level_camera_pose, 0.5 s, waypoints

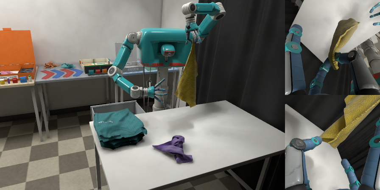R 177 560 1401, 100 0 5, 5 0 -100, 58, tips 0 -36 123, 96 0 109, 0 36 123, -93 0 111. L 340 207 1399, 23 97 -13, -92 17 -36, 0, tips 0 6 119, 76 0 122, 0 -6 120, -83 0 119. Base. Camera 1615, 1 39 92, 100 -3 0
R544640600600500505505500400058t500500500i500500500m500500500r500500500 L585552600523597487408517464000t500500500i500500500m500500500r500500500 B500500500

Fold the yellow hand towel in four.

Rr496500496 Lt500484489m500523481r498500499
